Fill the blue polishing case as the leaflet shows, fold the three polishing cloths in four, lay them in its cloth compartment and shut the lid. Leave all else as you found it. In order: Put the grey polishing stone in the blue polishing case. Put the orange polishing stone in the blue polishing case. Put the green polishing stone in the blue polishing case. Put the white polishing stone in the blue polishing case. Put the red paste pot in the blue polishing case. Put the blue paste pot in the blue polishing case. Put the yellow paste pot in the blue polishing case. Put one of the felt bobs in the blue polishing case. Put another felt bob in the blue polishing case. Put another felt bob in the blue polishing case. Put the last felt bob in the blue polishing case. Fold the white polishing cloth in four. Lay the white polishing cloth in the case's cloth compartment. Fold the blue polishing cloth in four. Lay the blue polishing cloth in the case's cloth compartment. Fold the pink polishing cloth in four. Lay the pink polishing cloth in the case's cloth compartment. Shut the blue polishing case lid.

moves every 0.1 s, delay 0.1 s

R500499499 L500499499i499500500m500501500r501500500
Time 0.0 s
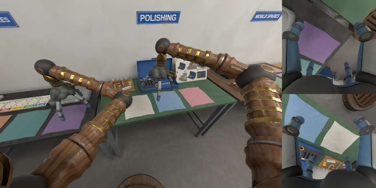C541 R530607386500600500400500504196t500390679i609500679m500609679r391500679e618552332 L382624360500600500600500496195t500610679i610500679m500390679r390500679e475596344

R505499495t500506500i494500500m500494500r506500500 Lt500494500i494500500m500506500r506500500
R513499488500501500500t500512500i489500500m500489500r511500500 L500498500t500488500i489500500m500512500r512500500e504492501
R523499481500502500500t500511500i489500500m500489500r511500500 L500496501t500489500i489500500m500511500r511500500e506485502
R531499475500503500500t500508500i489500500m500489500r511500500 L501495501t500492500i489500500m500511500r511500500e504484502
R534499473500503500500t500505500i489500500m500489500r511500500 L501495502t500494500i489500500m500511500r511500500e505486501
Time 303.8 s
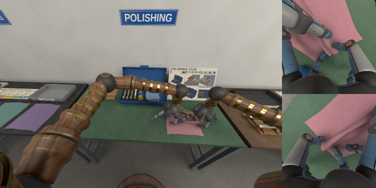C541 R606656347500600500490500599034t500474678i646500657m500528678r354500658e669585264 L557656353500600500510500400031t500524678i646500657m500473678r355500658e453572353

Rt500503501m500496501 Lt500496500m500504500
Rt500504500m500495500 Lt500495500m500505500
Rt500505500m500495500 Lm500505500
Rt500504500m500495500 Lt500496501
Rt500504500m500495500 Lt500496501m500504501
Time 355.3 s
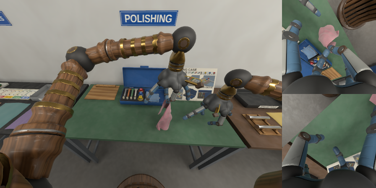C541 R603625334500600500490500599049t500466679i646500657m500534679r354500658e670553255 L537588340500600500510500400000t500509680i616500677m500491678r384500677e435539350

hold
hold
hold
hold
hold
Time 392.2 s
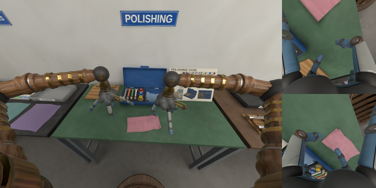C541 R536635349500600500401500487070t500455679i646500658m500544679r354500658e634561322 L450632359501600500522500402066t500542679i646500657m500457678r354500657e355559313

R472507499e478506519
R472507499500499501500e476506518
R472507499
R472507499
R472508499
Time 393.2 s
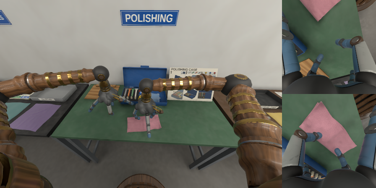C541 R507647349500600500401500487070t500455679i646500658m500544679r354500658e609568338 L450632359501600500522500402066t500542679i646500657m500457678r354500657e356558312

R497517499
R500512499
R501505499
R501501499
hold
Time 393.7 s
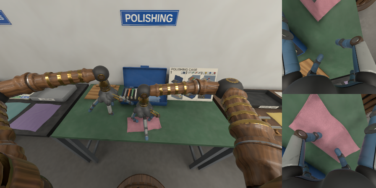C541 R505655350500600500401500487070t500455679i646500658m500544679r354500658e608572339 L450632359501600500522500402066t500542679i646500657m500457678r354500657e356559312

hold
hold
hold
R502499499
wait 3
R501502500
R501505500500501500500
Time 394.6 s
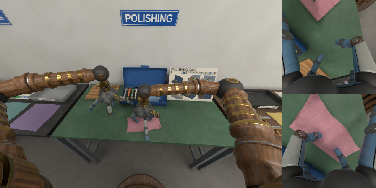C541 R506655350500600500401500487070t500455679i646500658m500544679r354500658e609572339 L450632359501600500522500402066t500542679i646500657m500457678r354500657e356559313

R501505499
R501504498
R501504498
R501503499
R501503499
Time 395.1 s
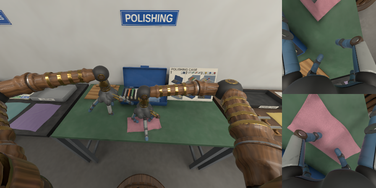C541 R506657350500600500401500487069t500456679i646500658m500544678r354500658e608574339 L450632359501600500522500402066t500542679i646500657m500457678r354500657e356559313

Rm500501501
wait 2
Rt500504500m500496500
hold
Rt500504500
Rt500504501m500497501
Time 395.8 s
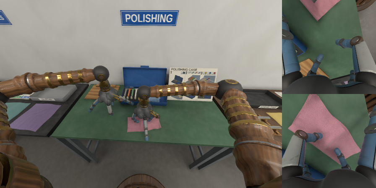C541 R506657350500600500401500487063t500459678i646500658m500541678r354500658e608574339 L450632359501600500522500402066t500542679i646500657m500457678r354500657e356559313

Rm500497501
Rt500504501m500497501
Rt500505500m500496500
Rt500505500m500496500
Rt500505500m500496500
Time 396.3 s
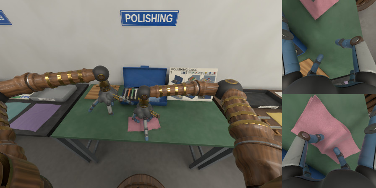C541 R506657350500600500401500487050t500466679i646500658m500536678r354500658e608574339 L450632359501600500522500402066t500542679i646500657m500457678r354500657e356559313

Rt500504501m500497501
Rt500504501m500497501
Rt500504501m500497501
Rt500505500m500496500
Rt500505500m500496500
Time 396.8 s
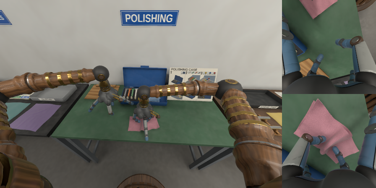C541 R506657350500600500401500487036t500475679i646500658m500530678r354500658e608574339 L450632359501600500522500402066t500542679i646500657m500457678r354500657e356559313

Rt500504500m500496500
Rt500503501m500497501
Rt500503501m500497501
Rt500503501m500497501
Rt500504501m500496501
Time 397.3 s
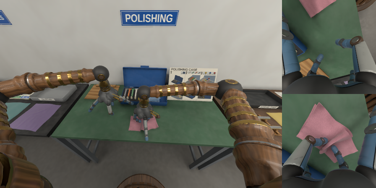C541 R506657350500600500401500487022t500483678i646500658m500524678r354500658e608574339 L450632359501600500522500402066t500542679i646500657m500457678r354500657e356559313

Rt500504501m500496501
Rt500504501m500496501
Rt500504500m500496500
Rt500504500m500496500
Rt500504500m500496500
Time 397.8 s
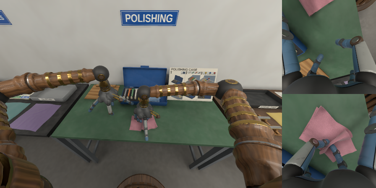C541 R506657350500600500401500487004t500492678i646500658m500516678r354500658e609574339 L450632359501600500522500402066t500542679i646500657m500457678r354500657e356559313

Rt500504501m500496501
Rt500498500m500496500
Rt500507496i499500501m500489495r502500501
Rt500516490i495500504m500478486r505500504
Rt500523486i491500507m500471480r508500506
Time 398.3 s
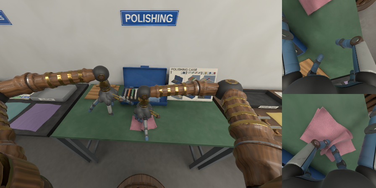C541 R506657350500600500401500487000t500493679i645500658m500513679r356500659e609574339 L450632359501600500522500402066t500542679i646500657m500457678r354500657e356559313

Ri492500506r508500506
Ri492500506r508500506
Ri492500506r508500506
Ri492500505r508500505
Ri492500505r508500505
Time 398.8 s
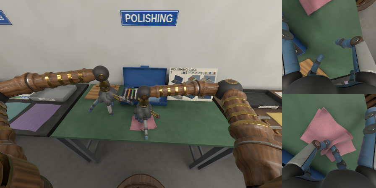C541 R506657350500600500401500487000t500494679i632500669m500513679r368500668e609574339 L450632359501600500522500402066t500542679i646500657m500457678r354500657e356559313

Ri492500505r508500505
Ri491500505r508500505
Rr509500504
Rr506500503
Ri497500501r505500502
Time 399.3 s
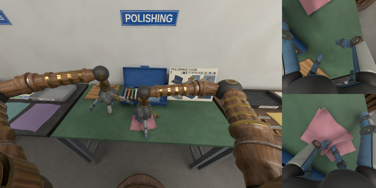C541 R506657350500600500401500487000t500494679i620500675m500513679r381500675e609574339 L450632359501600500522500402066t500542679i646500657m500457678r354500657e356559313

R501499498i497500501e500498500
R501492498i497500501e501494500
R501481499i498500501e501490500
R501470499e502484500 L501499498
R502465499e501480500 Le502500502
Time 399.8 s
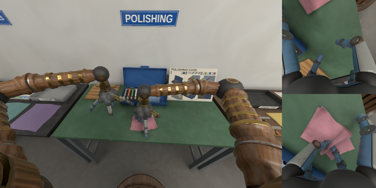C541 R506650350500600500401500487000t500494679i616500677m500513679r384500677e609569338 L450632358501600500522500402066t500542679i646500657m500457678r354500657e356559312

R501466498e502481499
R501466500
R502466502
R503467505
R505469509
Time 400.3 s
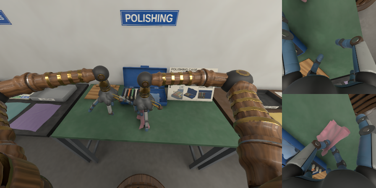C541 R506632350500600500401500487000t500494679i616500677m500513679r384500677e610558337 L450632359501600500522500402066t500542679i646500657m500457678r354500657e356558312

R506470515500502500500e501485498
R507473519500503500500e500485498
R507475521500503500500e498488499
R507477522500502500500e498490499
R507479524500502500500
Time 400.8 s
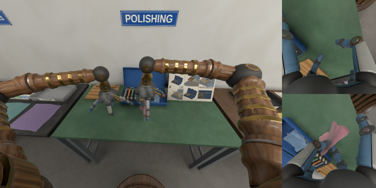C541 R509617360500600500400500491000t500494679i616500677m500513679r384500677e611551336 L450633359501600500522500402066t500542679i646500657m500457678r354500657e356559313

R507482527501503500500
R507486529501503500500
R506491531500503500500e493497503
R506495532
R506498532501502499500
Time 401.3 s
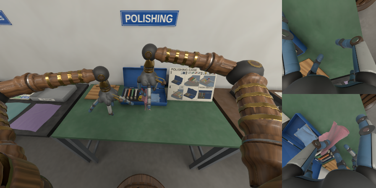C541 R513610379500600499400499496000t500494679i616500677m500513679r384500677e608549337 L450633358501600500522500402066t500542679i646500657m500457678r354500657e356559312

R506500532501503499500
R505500532501503500500e489503505
R505500532e488501505
R505499532502502500500e486502506
R505500532502503500500e485502506
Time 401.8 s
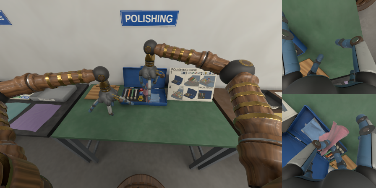C541 R515610396500600499400500500000t500494679i616500677m500513679r384500677e601550340 L450633358501600500522500402066t500542679i646500657m500457678r354500657e355559312

R505502532501503500500e482502507
R505505530501503500500
R504509525
R503512518
R502511512
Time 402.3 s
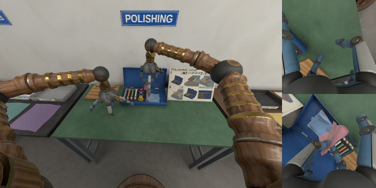C541 R517613412500600499400500505000t500494679i616500677m500513679r384500677e594553343 L450633358501600500522500402066t500542679i646500657m500457678r354500657e356559312

R501508505
hold
R501500499
hold
hold
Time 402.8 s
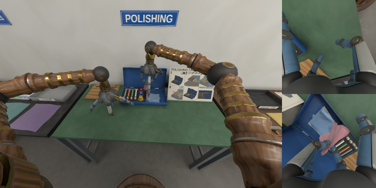C541 R517616415500600500400500505000t500494679i616500677m500513679r384500677e593554343 L450633358501600500522500402066t500542679i646500657m500457678r354500657e356559312

hold
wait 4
R501504499
R502509499
R502514498
R503516498e500508501
